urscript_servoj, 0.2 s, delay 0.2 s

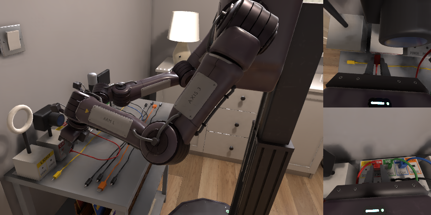R joints 32 -10 -45 54 26 -47 24, 672 46 70, 72 0 -69, -1 -100 0, 17. L joints 26 27 -29 82 -51 -59 77, 587 194 49, 41 0 -91, -2 -100 -1, 17. Torso joints 785. Base. Camera 125 759 567, 19 -87 -45, -97 -24 5
servoj([0.5560, -0.1723, -0.7866, 0.9377, 0.4511, -0.8283, 0.4242]) # right
rq_move(216) # right
servoj([0.4463, 0.4672, -0.5113, 1.4312, -0.8898, -1.0258, 1.3504]) # left
rq_move(216) # left
set_torso([0.785])
set_base([0.000, 0.000, 0.0000])

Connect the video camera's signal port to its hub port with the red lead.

servoj([0.5721, -0.1984, -0.7657, 0.8462, 0.4139, -0.7926, 0.4462]) # right
rq_move(255) # right
servoj([0.4946, 0.4492, -0.5343, 1.3549, -0.8421, -0.9973, 1.3072]) # left
rq_move(255) # left
set_torso([0.784])
set_base([0.000, 0.000, 0.0002])
